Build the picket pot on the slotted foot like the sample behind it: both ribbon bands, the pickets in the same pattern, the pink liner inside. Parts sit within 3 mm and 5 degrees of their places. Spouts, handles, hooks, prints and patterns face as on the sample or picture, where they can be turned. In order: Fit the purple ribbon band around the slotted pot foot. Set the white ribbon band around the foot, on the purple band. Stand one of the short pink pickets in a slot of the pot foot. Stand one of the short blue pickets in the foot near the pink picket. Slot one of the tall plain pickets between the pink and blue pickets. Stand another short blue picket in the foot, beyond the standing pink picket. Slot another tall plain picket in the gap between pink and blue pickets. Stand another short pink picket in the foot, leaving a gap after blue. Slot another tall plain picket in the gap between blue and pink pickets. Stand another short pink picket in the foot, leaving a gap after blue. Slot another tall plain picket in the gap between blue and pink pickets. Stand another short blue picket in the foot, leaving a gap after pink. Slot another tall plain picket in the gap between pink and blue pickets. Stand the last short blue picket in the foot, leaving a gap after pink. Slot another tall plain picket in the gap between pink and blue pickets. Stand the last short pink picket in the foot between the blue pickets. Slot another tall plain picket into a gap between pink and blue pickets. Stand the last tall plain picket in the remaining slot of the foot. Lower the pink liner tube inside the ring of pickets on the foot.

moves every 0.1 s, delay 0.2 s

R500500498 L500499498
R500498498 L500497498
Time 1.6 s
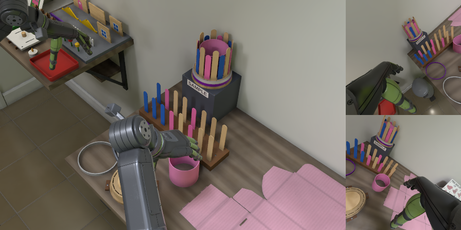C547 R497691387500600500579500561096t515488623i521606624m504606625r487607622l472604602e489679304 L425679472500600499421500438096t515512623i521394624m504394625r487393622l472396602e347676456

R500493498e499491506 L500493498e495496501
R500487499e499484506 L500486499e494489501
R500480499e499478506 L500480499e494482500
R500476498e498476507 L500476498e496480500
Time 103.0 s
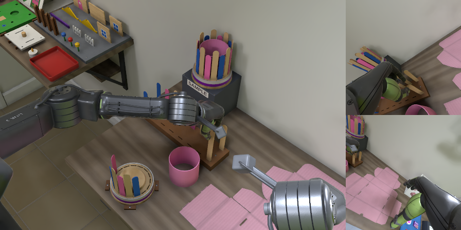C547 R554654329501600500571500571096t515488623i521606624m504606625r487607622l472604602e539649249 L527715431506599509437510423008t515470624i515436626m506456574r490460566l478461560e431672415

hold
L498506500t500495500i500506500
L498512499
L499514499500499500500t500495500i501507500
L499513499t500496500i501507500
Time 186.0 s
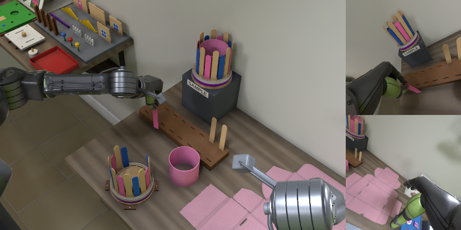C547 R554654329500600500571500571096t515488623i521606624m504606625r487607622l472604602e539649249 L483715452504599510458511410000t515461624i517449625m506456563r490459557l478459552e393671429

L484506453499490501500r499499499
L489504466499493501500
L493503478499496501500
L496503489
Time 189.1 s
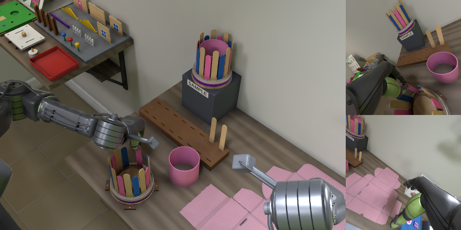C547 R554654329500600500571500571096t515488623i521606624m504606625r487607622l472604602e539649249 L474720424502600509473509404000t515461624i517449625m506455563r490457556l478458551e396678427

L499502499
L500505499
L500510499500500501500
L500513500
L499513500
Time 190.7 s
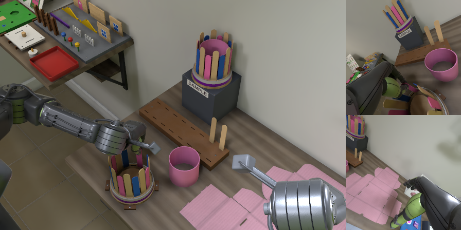C547 R554654329500600500571500571096t515488623i521606624m504606625r487607622l472604602e539649249 L474725424501600509473509404000t515461624i517447626m506455563r490457556l478458551e396680426

Lt501510500i498485499m500500506r501503503l501503503
Lt500505500i499489498m500501504r500502506l500501504
Li500496500m500500506r500501504l501501503
L499500499t500498500i500501501m500500505r500500503l500499504
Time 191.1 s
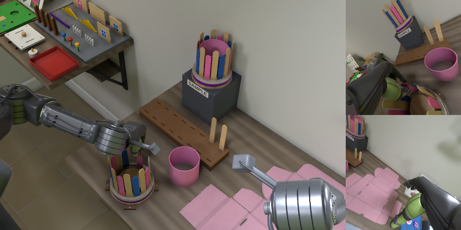C547 R554654329500600500571500571096t515488623i521606624m504606625r487607622l472604602e539649249 L474726424501600509473509404009t515471624i516437625m506456567r490460558l478460553e396680426

Lm500500505r500500502l501501504
L499494500r500500502l501501504
L499485500m500500502r500500502e502490503
L506477503500502500500r500500502l500500501
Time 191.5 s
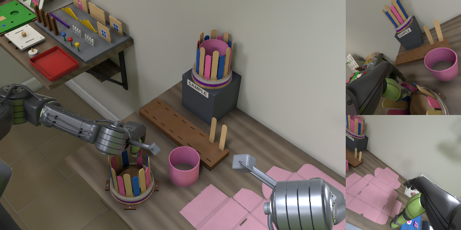C547 R554654329500600500571500571096t515488623i521606624m504606625r487607622l472604602e539649249 L474725424501600509473509404008t515470624i516436626m506456573r490460563l479461558e396680426

L518473508500504500500r500500502
L533476514501507500500
L547486520501510500500
L554494523501512500500e531489495
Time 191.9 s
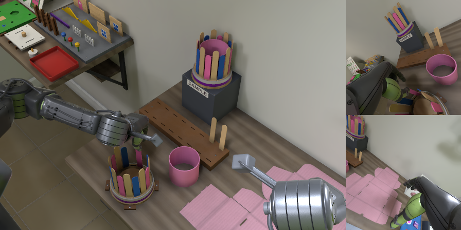C547 R554654329500600500571500571096t515488623i521606624m504606625r487607622l472604602e539649249 L479715426501600509469509405008t515469624i516437626m506456574r490460565l478461559e401674427

L557496525500512499500
L557495525501512499500
L556496524501512499500
L555497524501512498500
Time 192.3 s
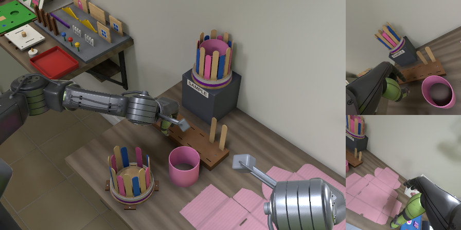C547 R554654329500600500571500571096t515488623i521606624m504606625r487607622l472604602e539649249 L502712437502600508454509412008t515469624i516437626m506456574r490460566l478461559e416670424

L553498523501512498500
L541503518501509498500
L524510511501505499500
L509513505501502499500
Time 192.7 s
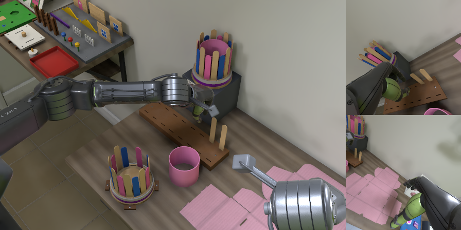C547 R554654329500600500571500571096t515488623i521606624m504606625r487607622l472604602e539649249 L525711447504600508439509421008t515469624i516437626m506456574r490460566l478461559e433667415

L502509501501501499500
hold
hold
hold
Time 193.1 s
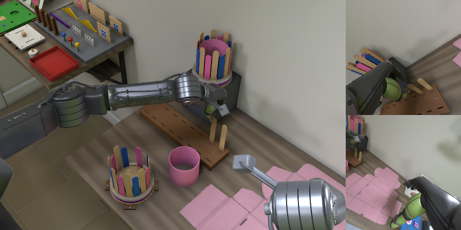C547 R554654329500600500571500571096t515488623i521606624m504606625r487607622l472604602e539649249 L530715449505599509437510423008t515469624i516437626m506456574r490460566l478461559e436669413

hold
L499506500t500495500i501506500e500499500
L499512500
L499513500i501507500
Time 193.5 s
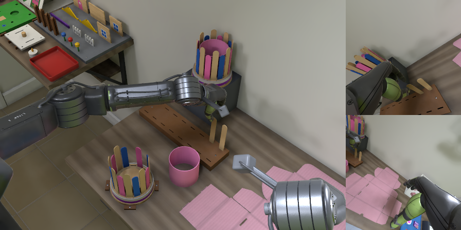C547 R554654329500600500571500571096t515488623i521606624m504606625r487607622l472604602e539649249 L530716449505599509437511423006t515469624i516438626m506456574r490460566l478461559e436668413

L499512499t500496500i500507500
L499508499t500496500i500506500
L499504500t499496500i500506499
L499502500t500496500
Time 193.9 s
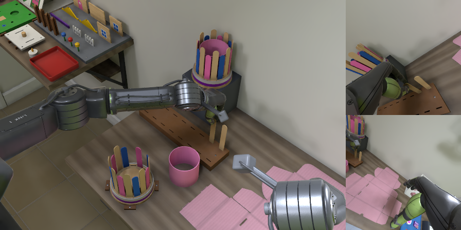C547 R554654329500600500571500571096t515488623i521606624m504606625r487607622l472604602e539649249 L530720449505599509437511423000t515463624i516446626m506456574r490460566l478461559e436670412

Lt500498499i501504499
Lt501494498i501508498m500500498r500499499l500500499
Lt501490496i502512496m500500497r500500497l501500497
Lm500500497
Lm500500497r500500497l501499497
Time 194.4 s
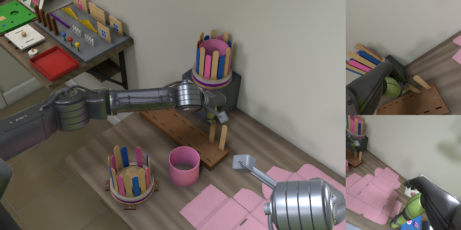C547 R554654329500600500571500571096t515488623i521606624m504606625r487607622l472604602e539649249 L530721449505599509437511423000t515462624i517448626m506456574r490460565l478461559e436671412

Lm500500497r500500497l501499497
Li502509497m500500497
L498499500m500500497r500500497l500500498
L498492500
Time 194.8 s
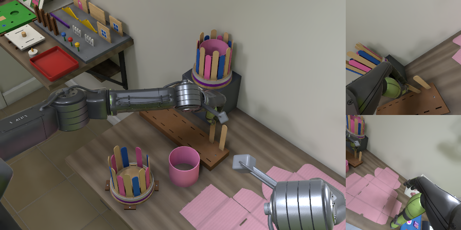C547 R554654329500600500571500571096t515488623i521606624m504606625r487607622l472604602e539649249 L530721449505599509437511423000t515462624i517450625m506456570r490460562l479460555e436671412

L498484499500501499500t502489497m500500497r500499497l500500498
L491480497500509499500
L480481496500519499500m500500497l500499498
L469489495500530499500
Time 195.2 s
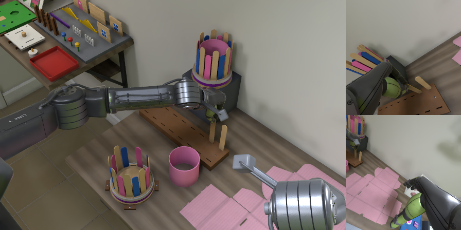C547 R555654329500600500571500571096t515488623i521606624m504606625r487607622l472604602e539649249 L530716448506599509435511425000t516462624i518450625m506456566r490460558l479460553e433669415

L463497493500538499500m500499498r499499499l500499499e446503527
L460501493500541499500e447503521
L461501493500541499500e456503514
L462501492499541498500r500498499l500499500
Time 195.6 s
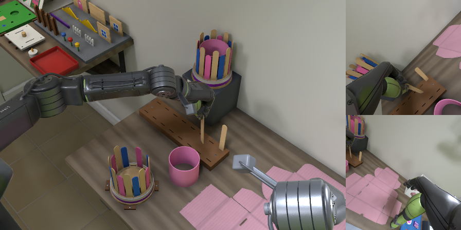C547 R554654329500600500571500571096t515488623i521606624m504606625r487607622l472604602e539649249 L517712446510599506409512461000t516462625i518450625m506456563r490459557l478459551e411670426

L462501492499542498500
L461501493499542498500
L461500493498542499500
L461501492498543499500
